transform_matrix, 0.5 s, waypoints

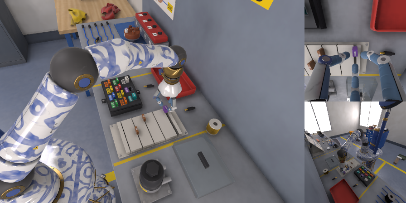R 546 273 75, 0 -1 -100, 96 -28 1, 32, tips 0 -24 146, 21 12 147, -21 12 146. Camera 384 -188 677, 13 62 -77, 99 -14 5
matrix: 0.279 0.960 0.005 0.546 0.960 -0.279 -0.007 0.273 -0.005 0.006 -1.000 0.075; gripper: 0.032; thumb: 0.000 -0.024 0.146; index: 0.021 0.012 0.147; middle: -0.021 0.012 0.146

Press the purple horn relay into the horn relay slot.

matrix: 0.275 0.961 0.006 0.545 0.961 -0.275 -0.011 0.274 -0.009 0.009 -1.000 0.056; thumb: 0.000 -0.023 0.146; index: 0.020 0.012 0.147; middle: -0.020 0.012 0.146
